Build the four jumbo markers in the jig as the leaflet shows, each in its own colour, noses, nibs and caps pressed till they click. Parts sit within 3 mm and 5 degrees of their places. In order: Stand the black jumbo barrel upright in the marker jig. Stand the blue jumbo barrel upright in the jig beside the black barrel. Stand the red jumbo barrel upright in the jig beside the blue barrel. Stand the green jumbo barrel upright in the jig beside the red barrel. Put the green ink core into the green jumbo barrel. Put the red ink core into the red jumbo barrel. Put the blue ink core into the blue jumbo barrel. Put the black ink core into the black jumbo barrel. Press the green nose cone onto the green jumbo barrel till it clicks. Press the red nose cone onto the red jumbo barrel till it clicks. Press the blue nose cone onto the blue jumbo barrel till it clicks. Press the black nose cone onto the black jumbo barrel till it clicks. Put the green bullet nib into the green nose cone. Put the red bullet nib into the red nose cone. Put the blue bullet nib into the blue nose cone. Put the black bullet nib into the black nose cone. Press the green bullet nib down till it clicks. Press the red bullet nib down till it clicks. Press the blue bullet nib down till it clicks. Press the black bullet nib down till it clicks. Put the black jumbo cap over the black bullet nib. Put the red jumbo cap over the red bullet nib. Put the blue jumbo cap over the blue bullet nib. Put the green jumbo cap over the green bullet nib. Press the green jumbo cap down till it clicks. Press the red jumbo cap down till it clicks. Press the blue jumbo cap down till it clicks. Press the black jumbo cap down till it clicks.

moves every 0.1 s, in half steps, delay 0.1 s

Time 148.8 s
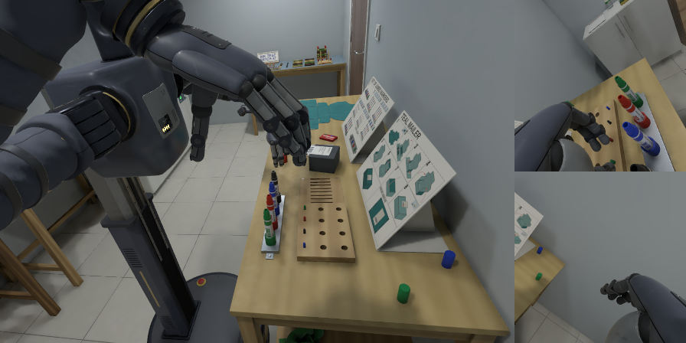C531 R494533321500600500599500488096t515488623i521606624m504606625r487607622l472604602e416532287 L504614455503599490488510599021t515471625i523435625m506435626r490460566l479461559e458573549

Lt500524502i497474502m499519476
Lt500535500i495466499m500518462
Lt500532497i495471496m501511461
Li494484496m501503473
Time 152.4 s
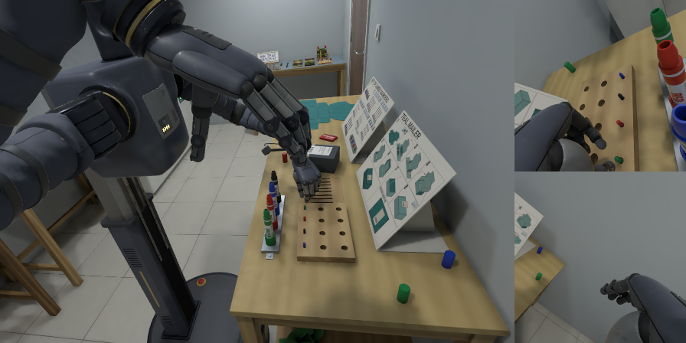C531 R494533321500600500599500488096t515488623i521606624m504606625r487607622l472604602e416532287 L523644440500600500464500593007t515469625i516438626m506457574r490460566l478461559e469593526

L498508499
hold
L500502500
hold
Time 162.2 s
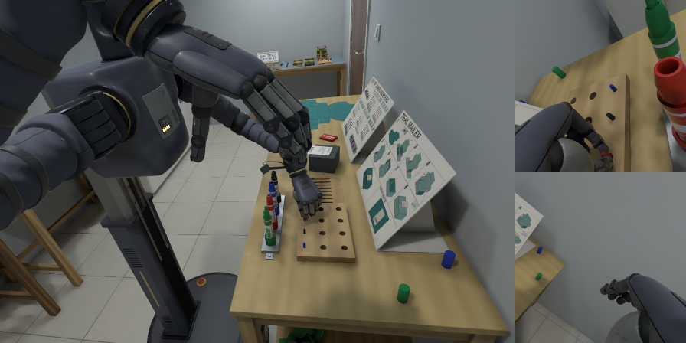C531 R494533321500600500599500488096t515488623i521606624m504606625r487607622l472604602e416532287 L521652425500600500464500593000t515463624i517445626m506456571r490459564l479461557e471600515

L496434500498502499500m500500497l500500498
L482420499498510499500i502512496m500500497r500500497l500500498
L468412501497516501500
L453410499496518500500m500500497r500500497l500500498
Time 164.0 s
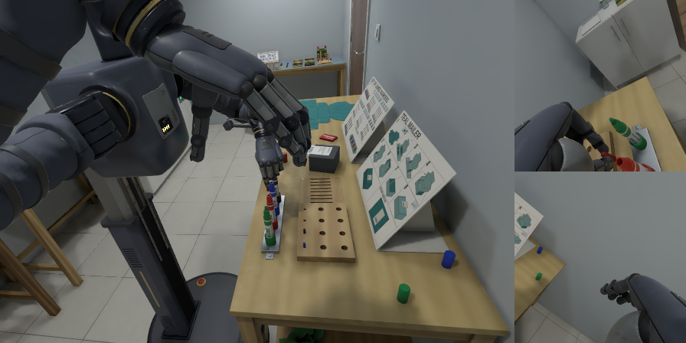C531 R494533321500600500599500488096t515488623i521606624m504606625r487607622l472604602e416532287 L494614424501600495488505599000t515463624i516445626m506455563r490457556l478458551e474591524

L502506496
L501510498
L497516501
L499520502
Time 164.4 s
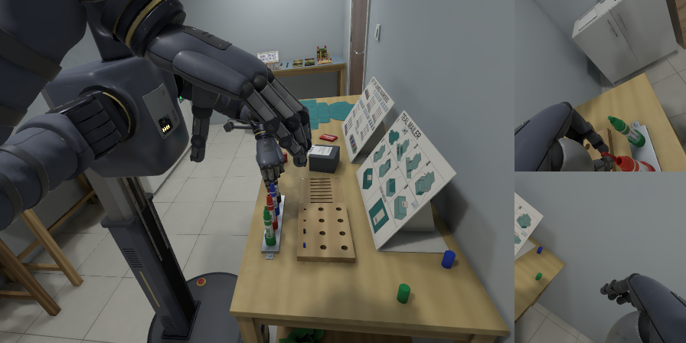C531 R494533320500600500599500488096t515488623i521606624m504606625r487607622l472604602e416532287 L494615423500600499488501599000t515463624i516445626m506455563r490457556l478458551e476591522

L500522500
L500524500t501492498i502509497
L500522500t500497499i500503499
L500516500t500501500i500499500
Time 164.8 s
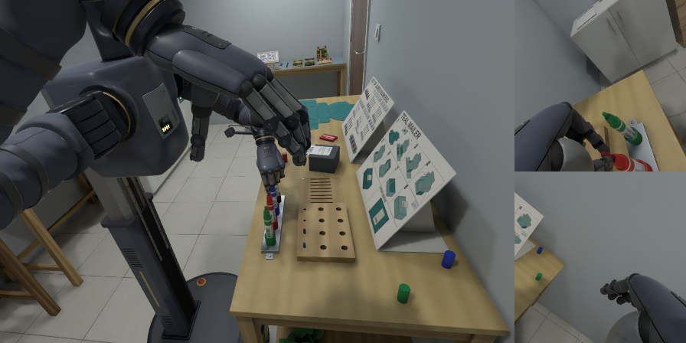C531 R494533321500600500599500488096t515488623i521606624m504606625r487607622l472604602e416532287 L494620423500600499488501599000t515463624i516445626m506455563r490457556l478458551e474593522

L500508500t500502500i499498500
Lt500503500i500497500
Lt500504500i499496500
hold
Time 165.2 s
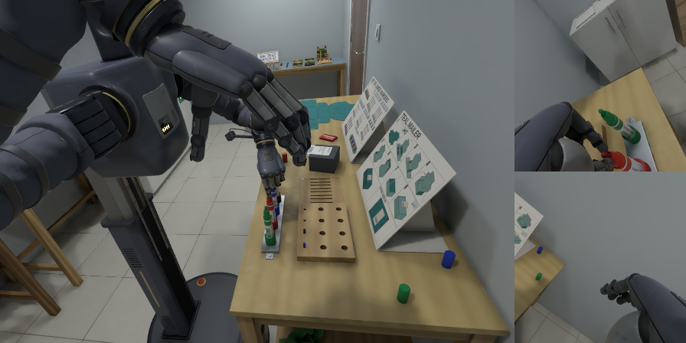C531 R494533321500600500599500488096t515488623i521606624m504606625r487607622l472604602e416532287 L494623423500600499489501599001t515466624i516443626m506455563r490457556l478458551e473593523

Lt501500500i499496500m500501505r500500503l501502502
L499494502t500499500i500498500m500501504r500501504l500501503
L499484502m500501508r500502507l500501504
L503472499m500500505r500501504l500501503
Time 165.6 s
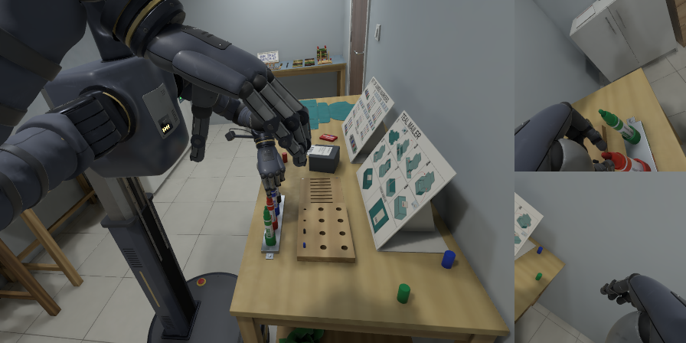C531 R494533321500600500599500488096t515488623i521606624m504606625r487607622l472604602e416532287 L494622423500600498489502599005t515468624i515439626m507456566r490458558l478459552e473593523

L506462494r500500504l501503504
L516470479t500502500i500499499m500500502r500500502l501502503
L531494460m500500502r500500502l501501504
L544520444m500500502r500500502l500500502
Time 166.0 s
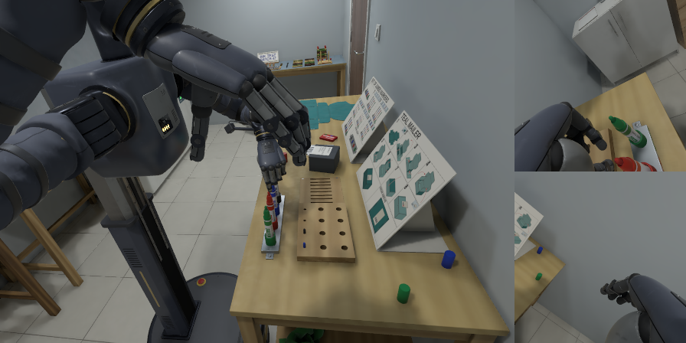C531 R494533321500600500599500488096t515488623i521606624m504606625r487607622l472604602e416532287 L495616422501600498488502599005t515467624i516439626m507456571r490459563l479461556e477592520

L551540435m500500502r500500502
L554552434503500499500l500499501
L550560438r500501501
L543566446
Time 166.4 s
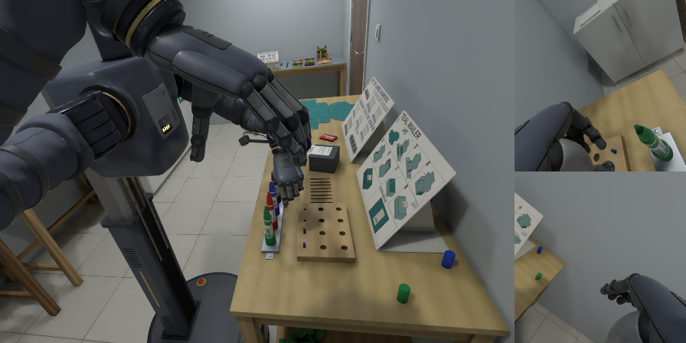C531 R494533321500600500599500488096t515488623i521606624m504606625r487607622l472604602e416532287 L505622410500600499489501599007t515469624i516438625m507456573r490459565l479462559e483594506

L537570457
L527568467
L516560479
L509544491
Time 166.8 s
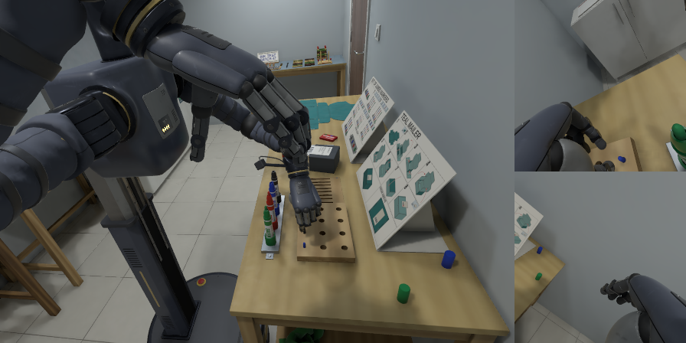C531 R494533321500600500599500488096t515488623i521606624m504606625r487607622l472604602e416532287 L515638398500600500489500599007t515469624i516438625m507456574r490460566l479461560e483597494

L504528497
L500516500
hold
hold
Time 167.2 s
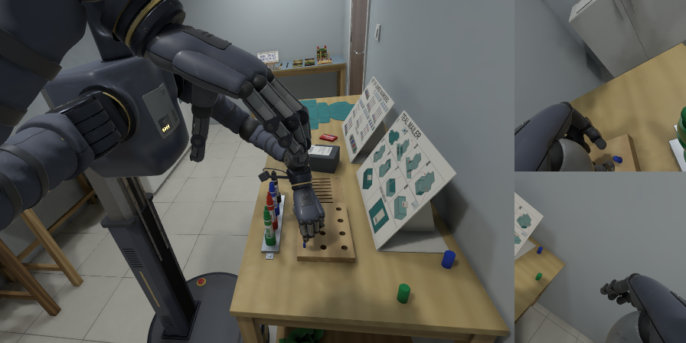C531 R494533321500600500599500488096t515488623i521606624m504606625r487607622l472604602e416532287 L516645397500600500489500599007t515469624i516438625m507456574r490460566l479461560e482599492

hold
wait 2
L500506500
L500516500
L500526500
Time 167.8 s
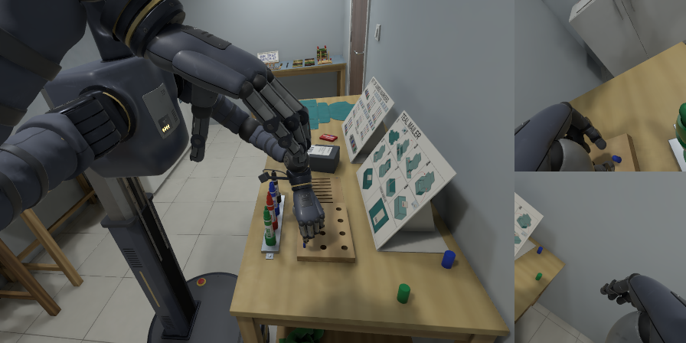C531 R494533321500600500599500488096t515488623i521606624m504606625r487607622l472604602e416532287 L516646397500600500488500599007t515469624i516438625m507456574r490460566l479461560e482599492

L500532500
L500526500
L499516502t500496500i500503500
L500508500t500495500
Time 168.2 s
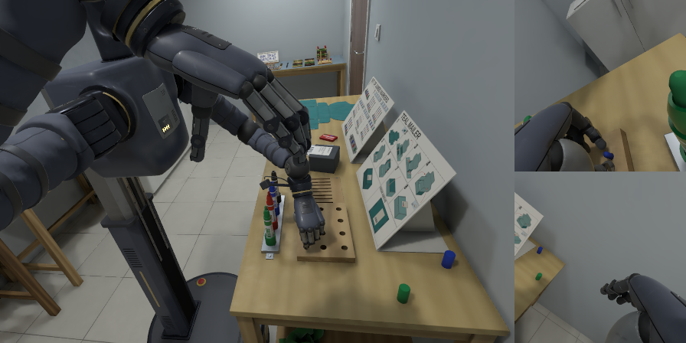C531 R494533321500600500599500488096t515488623i521606624m504606625r487607622l472604602e416532287 L516652397500600500489500599007t515469624i516438625m507456574r490460566l479461560e480601491

Lt500495500i500504500
Lt500495500i500504500
Lt500496500i500504500
Lt500495500i500504500
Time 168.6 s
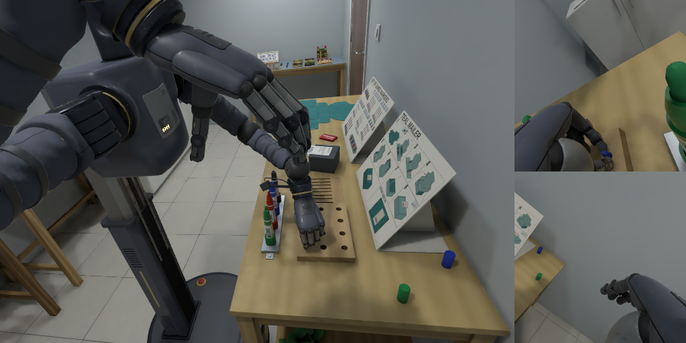C531 R494533321500600500599500488096t515488623i521606624m504606625r487607622l472604602e416532287 L516653397500600500489500599000t515463625i516442625m507456574r490460566l479461560e480601491

Lt500498499i500502499
Lt501494498i501506498m500500499r500500498l500500498
L500490500t501490496i502510496m500500497r500500497
L499476502t502489496i502510496l501500497
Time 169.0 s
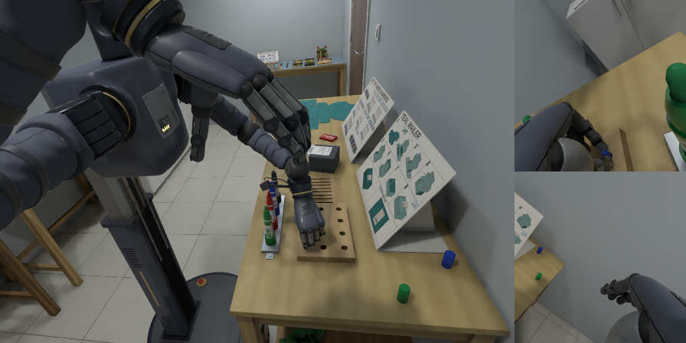C531 R494533321500600500599500488096t515488623i521606624m504606625r487607622l472604602e416532287 L516653397500600500489500599000t515462624i516443625m507456573r490460565l479461559e480601491

L499458502t501489496i502511496m500500497r500500497
L497442505m500500497r500500497l501499497
L492426519m500500497
L486418534499502502500m500500497r500500497l500500498
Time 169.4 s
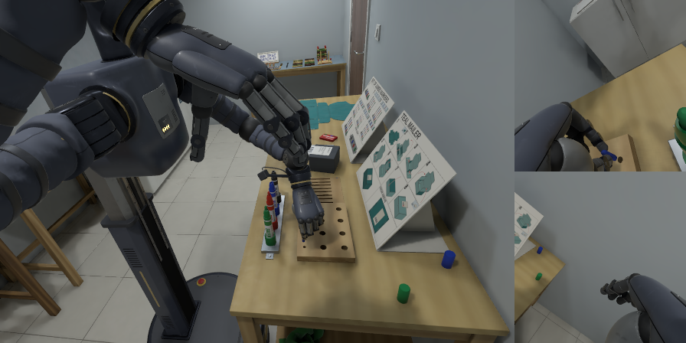C531 R494533321500600500599500488096t515488623i521606624m504606625r487607622l472604602e416532287 L516642397500600500488500599000t515461624i516443625m507456569r490460562l479460556e482599493

L478420549497502501500m500500497r500500497l500500498
L471430562497500501500e501478569
L470438572497500501500m500500497r500499497l500499498
L467444578497500501500
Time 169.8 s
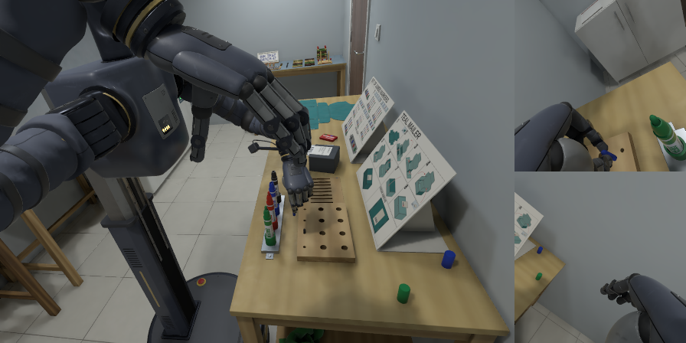C531 R494533321500600500599500488096t515488623i521606624m504606625r487607622l472604602e416533287 L511625409501600498489502599000t515461624i516443625m507456566r490460559l479460553e483594505

L464454583
L463462585497500501500m500499498r499499499l500499498
L465468581
L468476576
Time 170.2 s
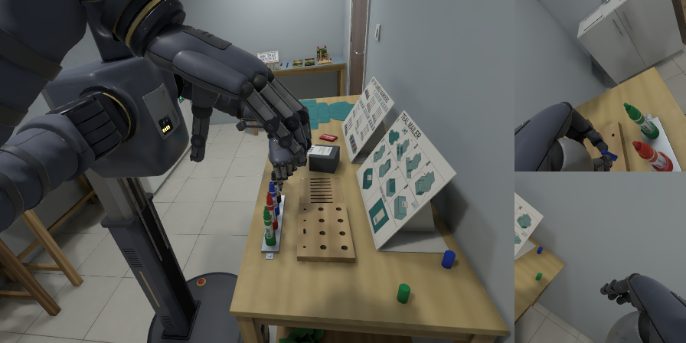C531 R494533321500600500599500488096t515488623i521606624m504606625r487607622l472604602e417533287 L503615427501600496489505599000t515461624i516443625m507455564r490459557l478459551e477589523

L473488563499500502500t502490497r500498499
L479498548
L488504530
L493508517
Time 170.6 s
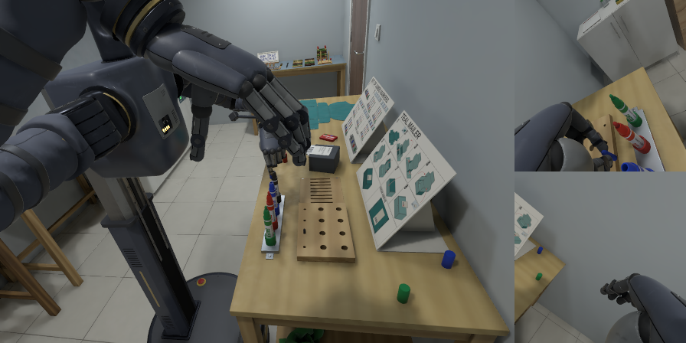C531 R494533321500600500599500488096t515488623i521606624m504606625r487607622l472604602e417533287 L497613440501600495488505599000t515462624i516444625m507455563r490457556l478458551e468582538

L499508506
hold
hold
hold
hold
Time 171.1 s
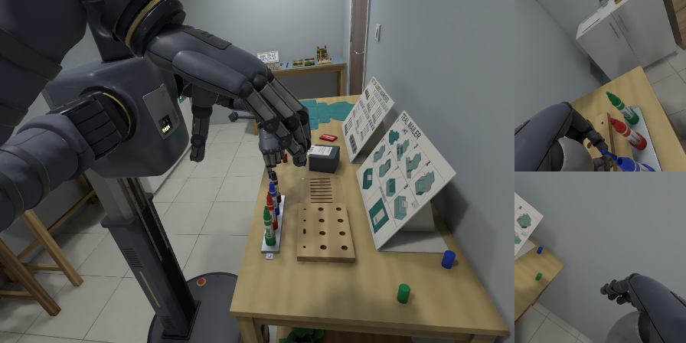C531 R494533321500600500599500488096t515488623i521606624m504606625r487607622l472604602e417533287 L496614441501600495489505599000t515462624i516444625m507455563r490457556l478458551e466581540

L502502501
L502504501501500498500
L502506501
L500510500
L500516500
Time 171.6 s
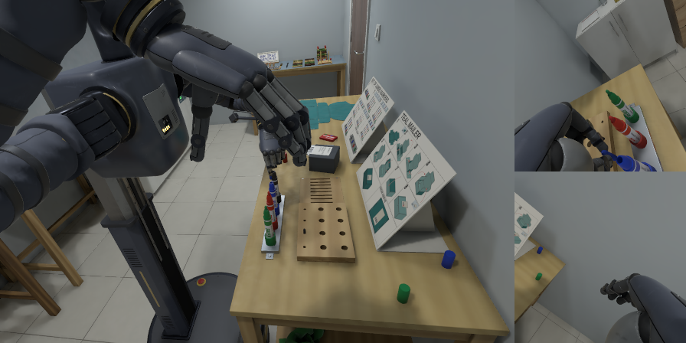C531 R494533321500600500599500488096t515488623i521606624m504606625r487607622l472604602e417533287 L497615441501600495489505599000t515462624i516444625m507455563r490457556l478458551e466581540

L500520500
L500522500
L500522500t501492497i501508497
L500520500t500497499i500503499
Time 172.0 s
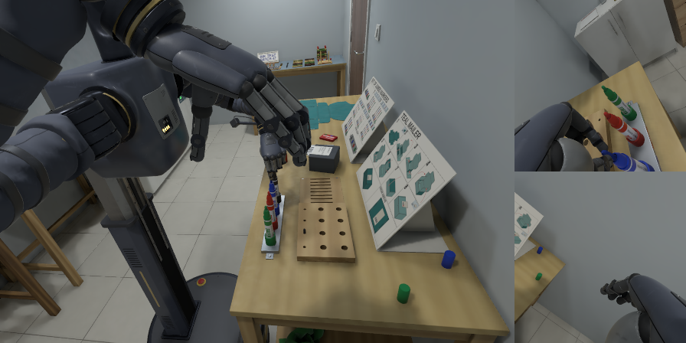C531 R494533321500600500599500488096t515488623i521606624m504606625r487607622l472604602e417533287 L497620441501600495489505599000t515462624i516444625m507455563r490457556l478458551e465583540

L498516499t500501500i500499500
L498508499t500502500i500498500
L500502500t500503500i500497500
hold
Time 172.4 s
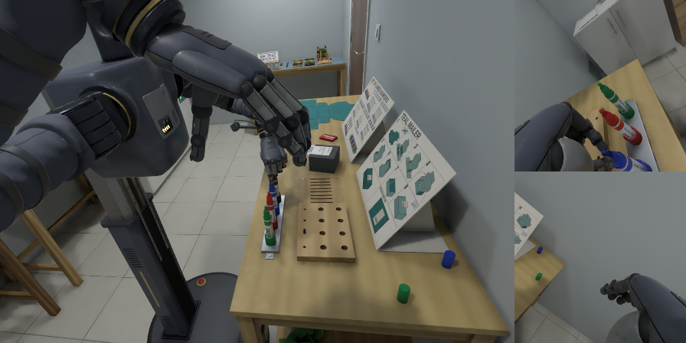C531 R494533321500600500599500488096t515488623i521606624m504606625r487607622l472604602e417533287 L497622441501600495489505599000t515464624i516442625m507455563r490457556l478458551e464584539

hold
Lt500502500m500502503r500502504l500501504
L500494500m500503505r500501504l500501503
L500482500m500501507r500502507l501502506
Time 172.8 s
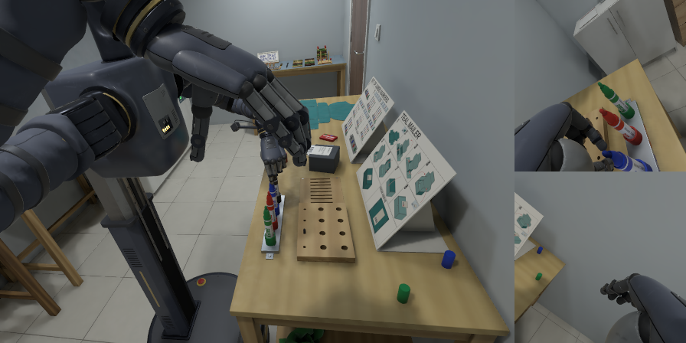C531 R494533321500600500599500488096t515488623i521606624m504606625r487607622l472604602e417533287 L497622441501600495489505599003t515466624i516440625m507455563r490457556l478458551e464584539

L501468498t500501500r500500504l500501502
L505454496i499499500m500500503r500500504l500500502
L512458482t500502500i499497500m499500502r500500502l500500502
L526478460502500501500t500502500m499500502r500500502
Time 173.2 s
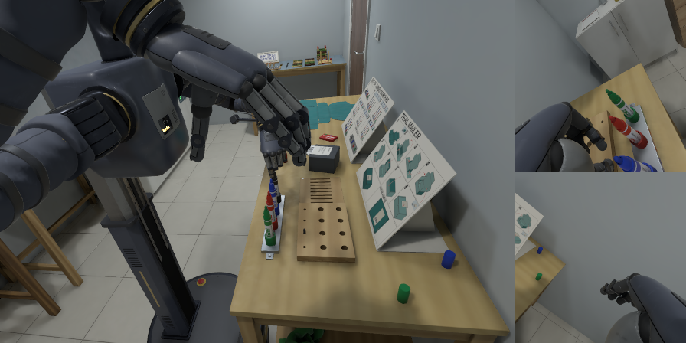C531 R494533321500600500599500488096t515488623i521606624m504606625r487607622l472604602e417533287 L497616441501600495489505599004t515467624i516440625m507457570r490459563l478460556e467582539

L541506441m500500502r500500502
L550534429503500499500m500500502r500500502l500500502
L552556426503500499500m500500502r500501501
L548568428503500499500r500501501
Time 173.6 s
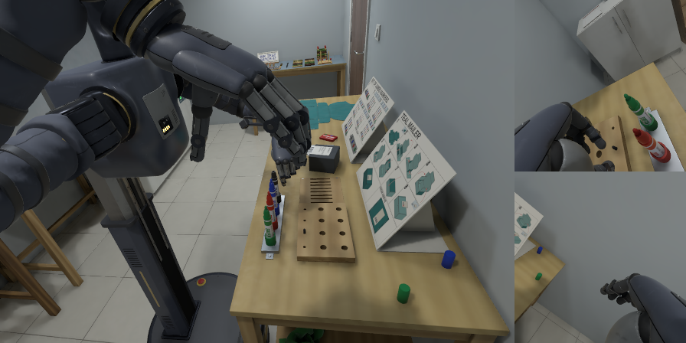C531 R494533321500600500599500488096t515488623i521606624m504606625r487607622l472604602e417533287 L507618427501600497489503599007t515469624i515437625m506457573r490459566l478460558e476587526

L543574437503500499500l501501501
L536578447503500499500
L529576459
L519568474500500500500
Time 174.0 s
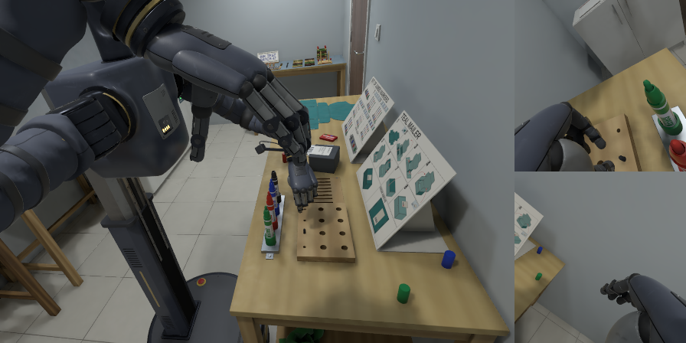C531 R494533321500600500599500488096t515488623i521606624m504606625r487607622l472604602e417533287 L516634414500600500489500599007t515469624i515437625m506457574r490460566l479461560e481594510

L509554487
L503536495
L500520500
hold
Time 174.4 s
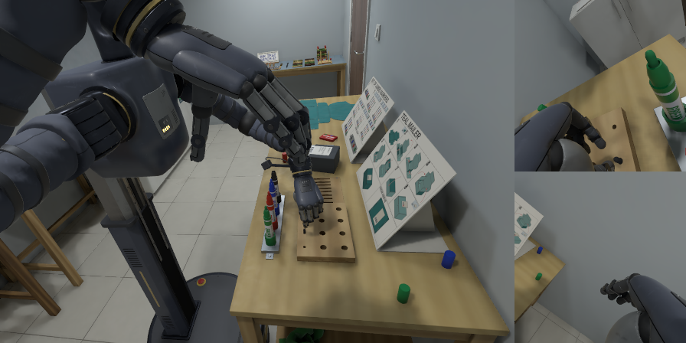C531 R494533321500600500599500488096t515488623i521606624m504606625r487607622l472604602e417533287 L518645411500600500489500599007t515469624i515437625m506457574r490460566l479461560e480597504

hold
hold
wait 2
L502508501
L502516501
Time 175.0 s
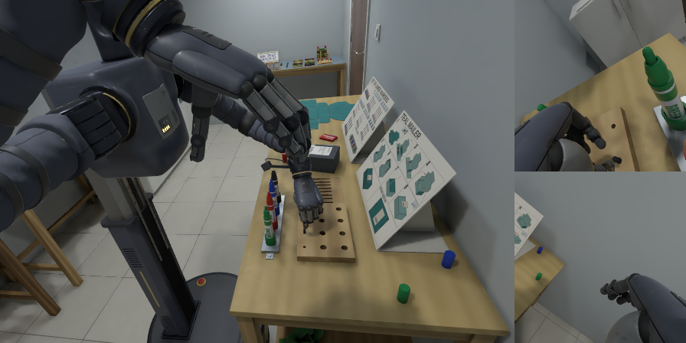C531 R494533321500600500599500488096t515488623i521606624m504606625r487607622l472604602e417533287 L518645411500600500489500599007t515469624i515437625m506457574r490460566l479461560e480598504

L500526500
L498530499
L498526499
L500516500t500496500i500503500
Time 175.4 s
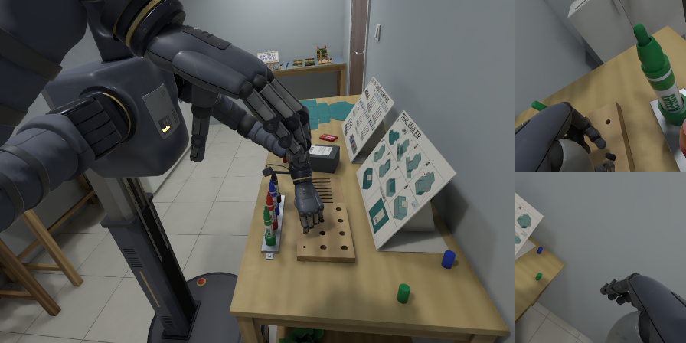C531 R494533321500600500599500488096t515488623i521606624m504606625r487607622l472604602e417533287 L518651411500600500489500599007t515469624i515437625m506457574r490460566l479461560e479599504

L500508500i500504500
L500504500t500496500
Lt500496500i500505500
Lt500496500i500504500
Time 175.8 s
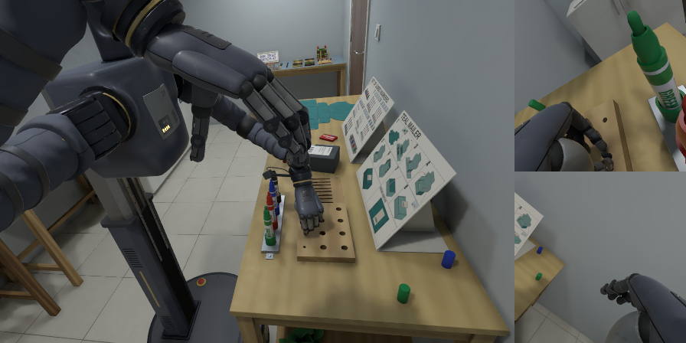C531 R494533321500600500599500488096t515488623i521606624m504606625r487607622l472604602e417533287 L519653411500600500489500599001t515465624i516440625m506457574r490460566l479461560e478600503

Lt500496500i501505500
Lt500499500i500503500
Lt501496498i501505498r500500499l500500499
Lt501492497i501508497m500500497r500500497l500500498
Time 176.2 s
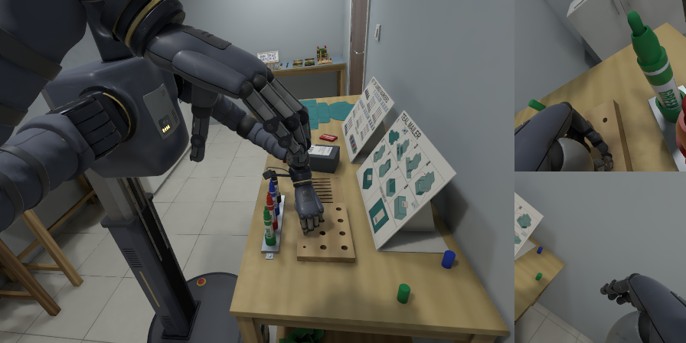C531 R494533321500600500599500488096t515488623i521606624m504606625r487607622l472604602e417533287 L518653411500600500489500599000t515463625i516443626m506457574r490460566l479461560e478600503

Lt501488496i502511496l501500497
Li502510496m500500497r500500497
Lm500500497r500500497l501499497
Lm500500497r500500497
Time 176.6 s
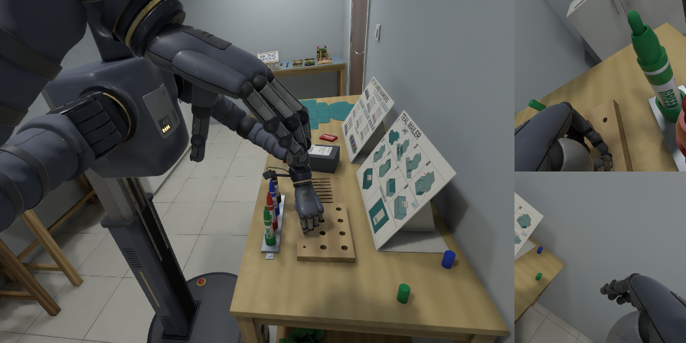C531 R494533321500600500599500488096t515488623i521606624m504606625r487607622l472604602e417533287 L519653411500600500489500599000t515462624i516444625m506457571r490460563l479461557e478600503

Lm500500497r500500497l500500498
Lm500500497r500500497l500500498
L500490500
L499476502m500500497r500499497l500499498
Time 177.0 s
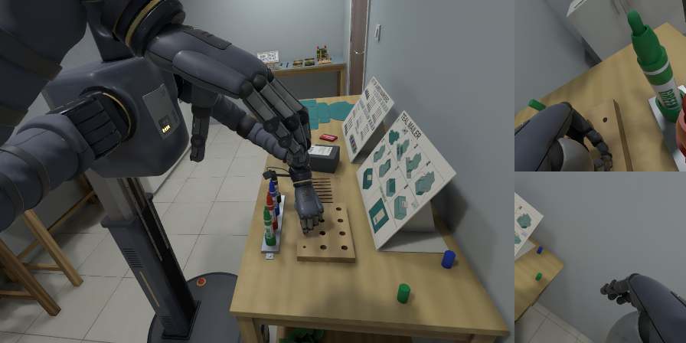C531 R494533321500600500599500488096t515488623i521606624m504606625r487607622l472604602e417533287 L518653411500600500489500599000t515462624i517444625m506457567r490460560l479461554e478600503

L499456502
L497440505t502489497m500500497l500499498
L492424519
L486416538m500499498r499499499l500499499
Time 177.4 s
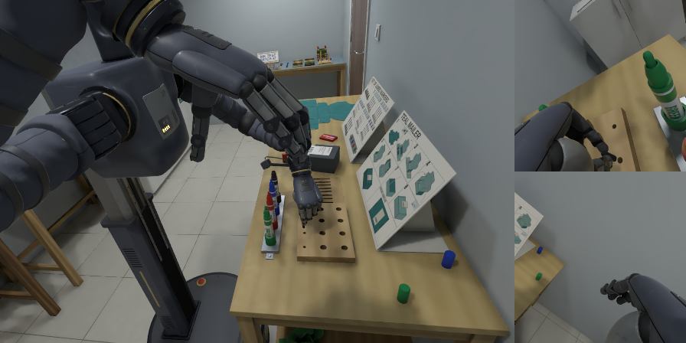C531 R494533321500600500599500488096t515488623i521606624m504606625r487607622l472604602e417533287 L518644411500600500489500599000t515462624i517444625m506457565r490459557l479460552e480597505

L478422557498500499500
L473430567497500501500
L470438577497500501500t502490496r500498499
L469446583497500501500
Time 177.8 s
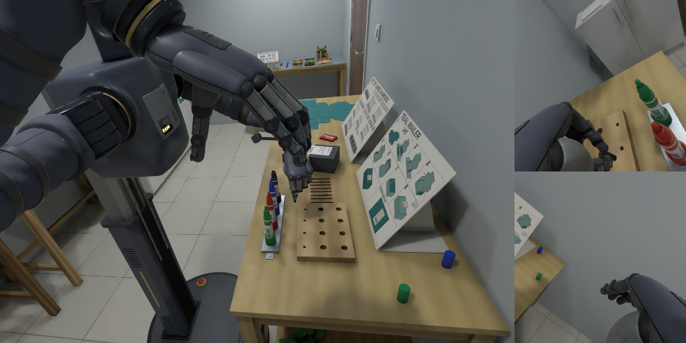C531 R494533321500600500599500488096t515488623i521606624m504606625r487607622l472604602e417533287 L514627423501600498489502599000t515462624i517444625m506456563r490458557l478459551e479591518

L465456586
L465462586497502501500
L468468585
L469476581497500501500
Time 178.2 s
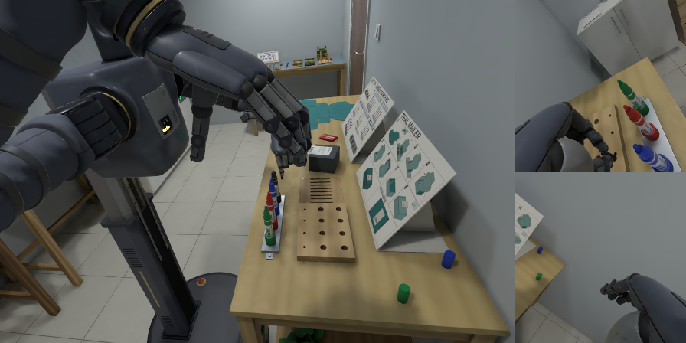C531 R494533321500600500599500488096t515488623i521606624m504606625r487607622l472604602e417533287 L505615444501600496489504599000t515462624i517444625m506455563r490457556l478459551e470582537

L473488567
L479498550
L487504532
L496508516
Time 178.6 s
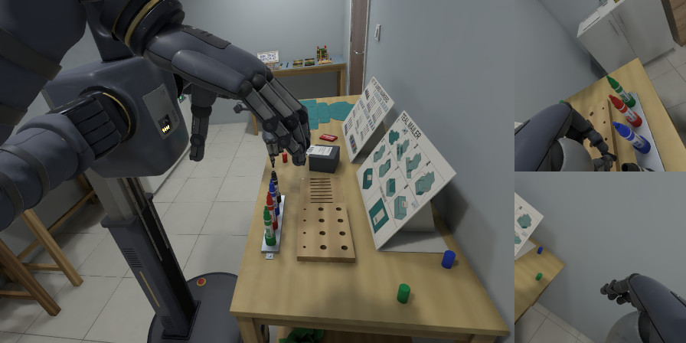C531 R494533321500600500599500488096t515488623i521606624m504606625r487607622l472604602e417533287 L499613457501600495489505599000t515462624i517444625m506455563r490457556l478459551e458571550

L499508506
hold
hold
hold
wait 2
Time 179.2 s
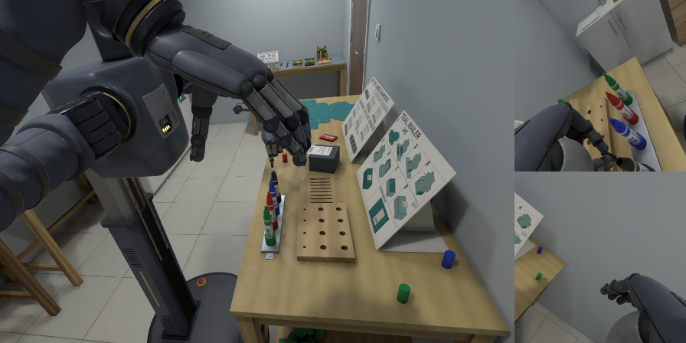C531 R494533321500600500599500488096t515488623i521606624m504606625r487607622l472604602e417533287 L499614458501600495489505599000t515462624i517444625m506455563r490457556l478459551e456569552

L503502499
L503508499
L500512500501500498500
L499516502
L500520500
